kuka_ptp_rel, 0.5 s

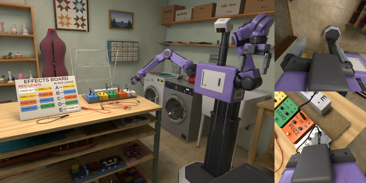R joints 157 56 -45 78 46 -12 -71, 413 -791 950, 54 -41 -74, -61 -80 0, 11. L joints 170 -20 -47 93 59 -115 -6, 382 396 1303, 0 0 -100, 0 -100 0, 94. Torso joints 774. Base. Camera 1304 856 1413, -50 -82 -26, -86 51 3

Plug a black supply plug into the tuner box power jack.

R: PTP_REL {A1 -0.27, A2 -1.25, A3 -0.28, A4 0.72, A5 0.30, A6 0.42, A7 1.36}
R: GRIP(0.0)
L: PTP_REL {A1 -0.03, A2 0.01, A3 0.03, A4 -0.09, A5 0.04, A6 -0.07, A7 0.09}
